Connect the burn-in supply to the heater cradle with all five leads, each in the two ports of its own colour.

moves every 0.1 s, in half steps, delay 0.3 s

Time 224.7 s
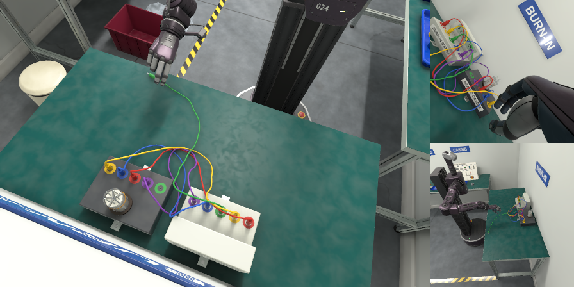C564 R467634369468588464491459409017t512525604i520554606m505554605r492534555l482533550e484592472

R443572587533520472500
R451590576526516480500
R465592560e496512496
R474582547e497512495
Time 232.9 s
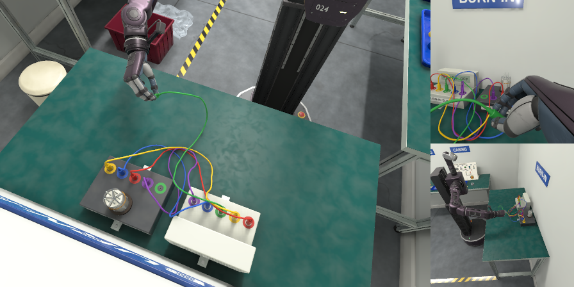C564 R464636354550571451453474415007t512529604i520548605m506549605r491536547l482535543e479592452

R506494468491514487500t504523490m498487493
R506490463490518485500
R510490444484532477500
R513488424478548469500
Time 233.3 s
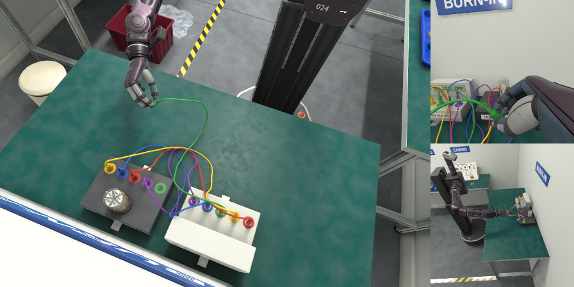C564 R465635347552564443443475421007t511529604i520548605m506549605r491536547l482535543e479596450

R517486413474558466500
R518482415473560469500e509540437
R519484419472562471500
R519486421471564474500
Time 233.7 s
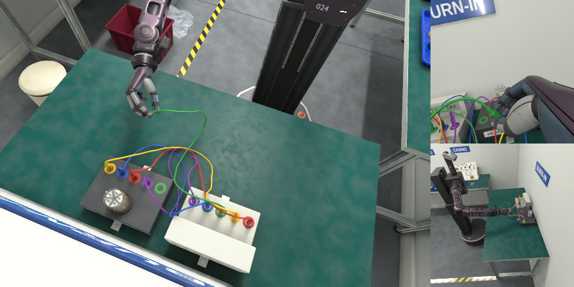C564 R466633337548550427426478436007t512529604i520548605m503548605r491536547l482535543e480602446

R520494425470566477500
R519500426470566480500
R520514425471564483500
R519530426475556486500
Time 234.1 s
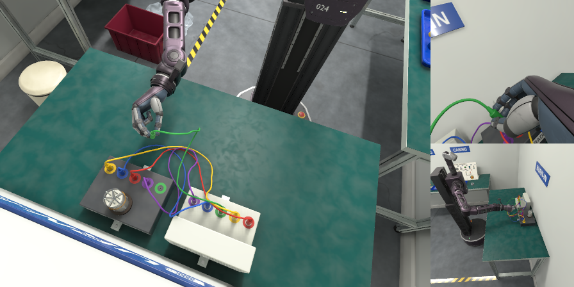C564 R468630320521528406404487474007t512529604i520548605m503548605r491536547l482535543e483611433

R519548435483536493500
R515558450
R509554469e543512456
R504540482
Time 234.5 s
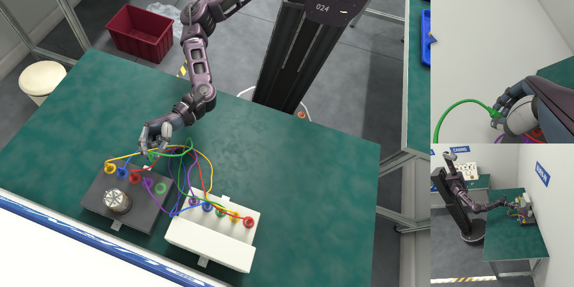C564 R470632306484510402401498516007t512529604i520548605m503548605r491536547l482535543e496625411

R503520492
hold
Rm501487493
R503498501
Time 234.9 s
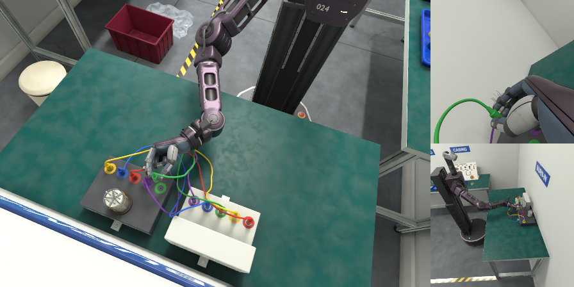C564 R471642298477506403403500523007t512529604i520548605m503548605r491536547l482535543e506629400

hold
R503506501503500501500
R502520504504500500500
R503532505507500501500
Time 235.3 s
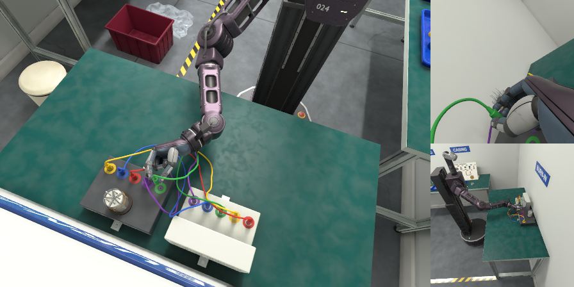C564 R471643298478506403403500522007t512529604i520548605m505548605r491536547l482535543e506629400

R503540505509500500500t503525490m499489495
R503538505
R502532504
R504524503
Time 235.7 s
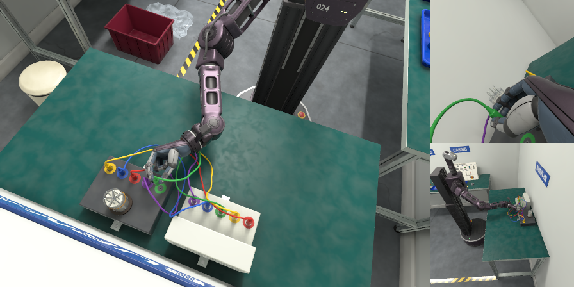C564 R471646298478509403403499522007t512529604i520548605m505548605r491536547l482535543e507630400

R503518501
R501512502
R501508502
R503506501
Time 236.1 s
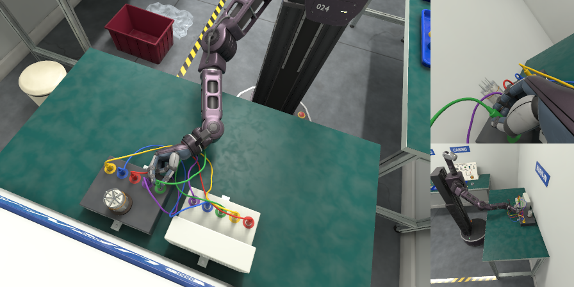C564 R471653299478511403403499522007t512529605i520549605m504548605r491536547l482535543e510632399

R503506501
R503504501
hold
hold
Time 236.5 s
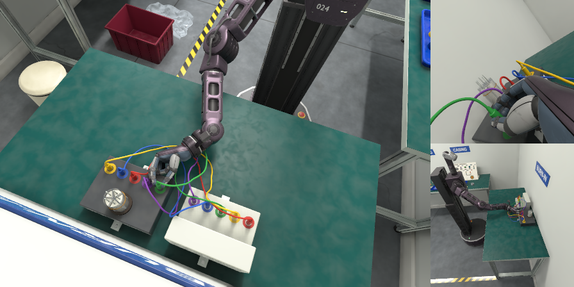C564 R471656299478511403403499522007t512529605i520549605m504548605r491536547l482535543e511632398

R500500500516500496500
R502502499532500493500
R503504501538500492500e489498505
R504508503535500494500
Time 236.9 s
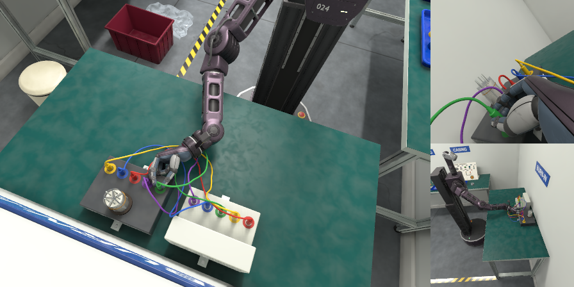C564 R471656299478511403403499522007t512529605i520549605m504548605r491536547l482535543e511632398

R502510504522500495500i497488495m500487494
hold
hold
R503504501
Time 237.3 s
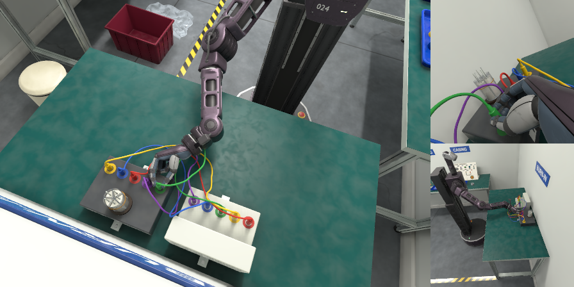C564 R471657299478532408403498522006t514530605i521549605m504548605r491536547l482535543e509632399

hold
R503502501t501522491i498488496m500489495e505508502
R503498501t500511495i499495498m500496497r500499503l500500502e508510503
R503494501505500502500t499499499i500502499m500504499r500498507l501498506e507508501
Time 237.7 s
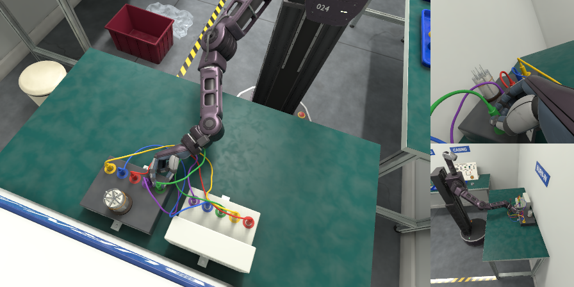C564 R471658299479536409402498522006t514530605i519550605m505548605r491536547l482535543e509631399

R504488498514502506500t498495500i500504500m500506500r500499505e508502494
R503480496526502512500t498494500i501504500m500506500l500499503e510498488
R504474496534502514500i501503500r500500502l500500501e515496481
R502472495539502516500t500498500i500501500l500500502e520494474
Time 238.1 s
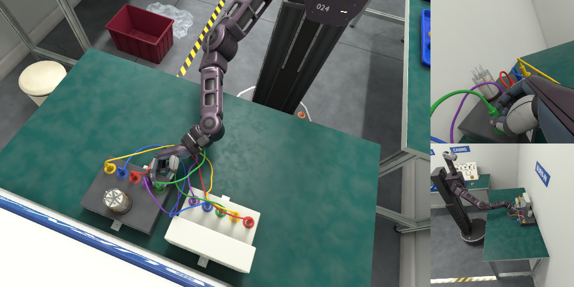C564 R471657299479537410402498522008t514529604i519551605m505549605r492534550l482534545e510632399

R504472494542502517500e525490470
R504476494540500518500r500500502e527490469
R504478496535500516500r500500501e526490471
R504486498525500510500e519492479
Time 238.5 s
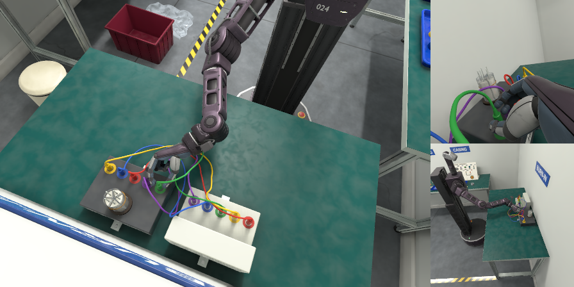C564 R471654299474553419403485522018t512524604i520554605m505554605r492534554l482533549e513632396

R502490499m501500501
hold
hold
hold
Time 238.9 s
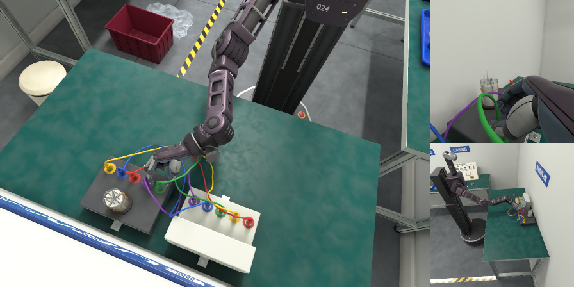C564 R472651298468567433406472517017t513524604i520554605m505554605r492534555l482533550e517630391

Rm500500499
hold
R502498504
hold
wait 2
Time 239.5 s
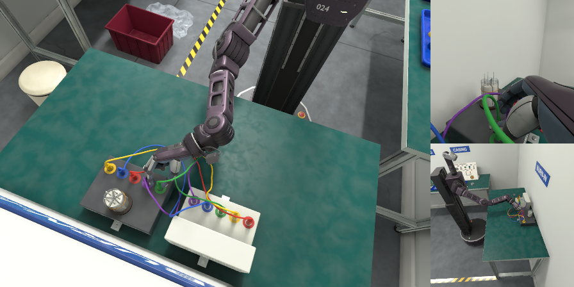C564 R471651298468568434406471516017t513524604i520554605m506554605r492534555l482533550e518630390

R503500501t500504500i500495500m499496500
R503502501
Rt500504500i500495500m500496500e510508497
Rt500504500i500495500m500496500
R504500503t500504500i500495500m500496500
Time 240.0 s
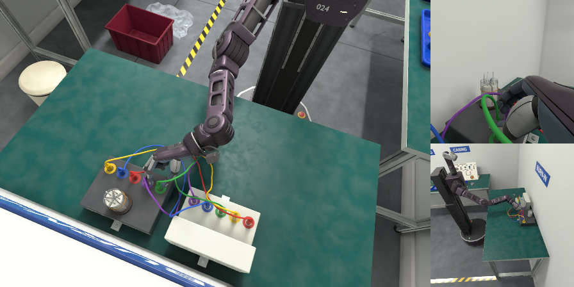C564 R471651298468568434406471516016t513525604i520554605m506554605r492534555l482533550e517630391

Rt500504500i500494500m500496500e509506500
Rt500504500i500494499m500495500
R501500502t500499500i500494499m500495500
R502506499i500494498m500495500e512506496
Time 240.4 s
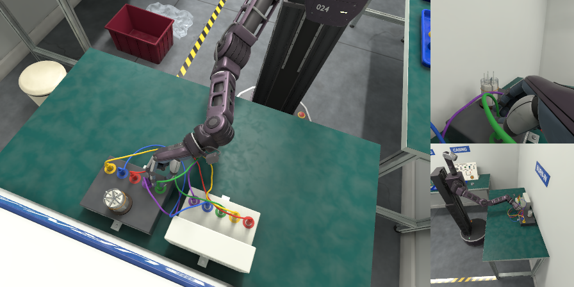C564 R471651298468568434406471516005t513530604i520547606m505548605r492534555l482533550e519631390

R502512499m500497500e515506495
R504522498t500511497i498496498m500497498r500500499l500500499e519508493
R502526499t501520493i497494497m499494495r500500497l500500498e514504493
R504534498t502525490i496491496m499491494l501500498
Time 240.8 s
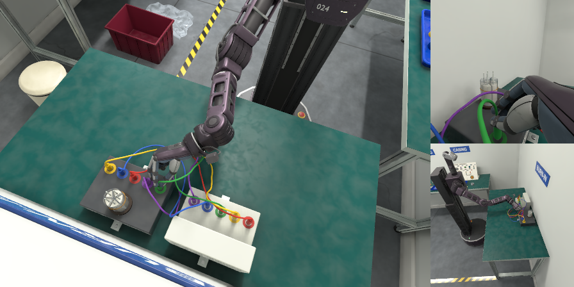C564 R471651298468568434406471516001t513529605i521543606m505543605r492534555l482533550e520632390

R504538498l501500498
R502536499r500500498l501501498
Rr500500498
Ri496488495r500500498l500500498
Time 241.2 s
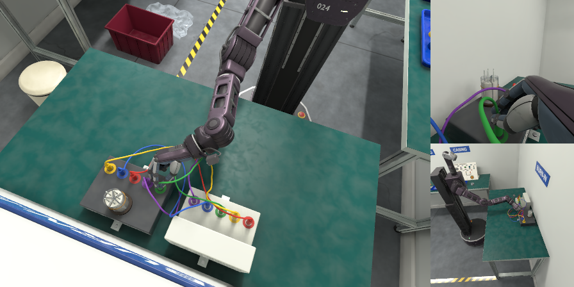C564 R472653298467567433406471517000t514533604i521543605m506546605r492534553l482533549e523633389

hold
Rr500500498l500500498
hold
R501522497t499515493i499488495m498489495r500500498l500501498
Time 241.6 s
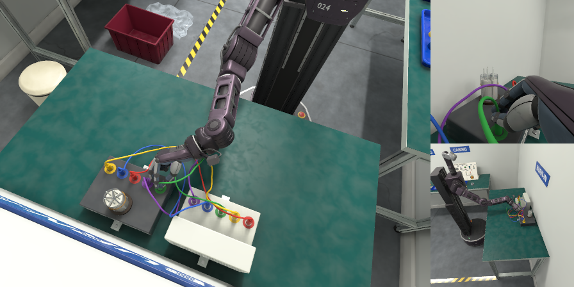C564 R472654298467567433406470517000t515535604i520544606m507547606r492534551l483534546e523633389

R500508500t499512495i499490496m498491496r500501498
R499494503t498509497i499491497m498492497
R499486503502500499500t498508497i498493497l500501499
R501484502t498507498i499494498m498493498r500501499
R501482502t498505498i499496498m499496498
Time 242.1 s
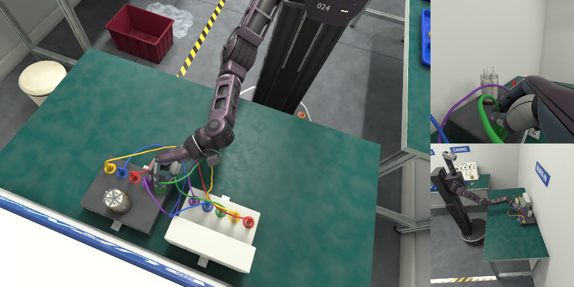C564 R472654298467567434406470517000t516535604i520544606m507547605r492534549l482534544e523633389

Rm500497499r500501501l500500501
R504486503t500505498i500497499
R504492503r500500502l501499502
Rr500499502
